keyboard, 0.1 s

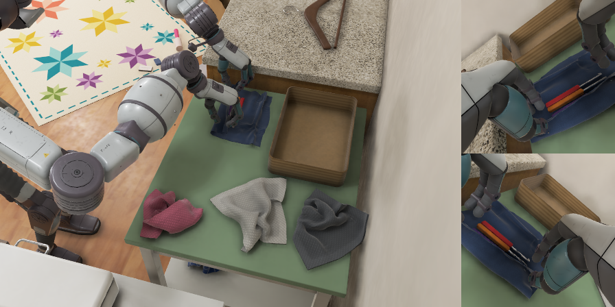R -29 1023 1025, 0 100 1, 100 0 -5, 18, tips 22 39 153, 30 78 154, 6 77 154. L 7 1022 1191, -1 100 0, -96 0 27, 17, tips 21 -38 153, 30 -75 154, 6 -76 154. Camera 1079, 0 76 65, 100 1 0

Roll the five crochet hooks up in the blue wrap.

R> f2 w2 x18 thumb 1 6 -2 index 0 -4 -1 middle 0 -2 -1 L> a1 f2 w1 x9 thumb 0 -6 -2 index 0 4 -1 middle 0 2 -1
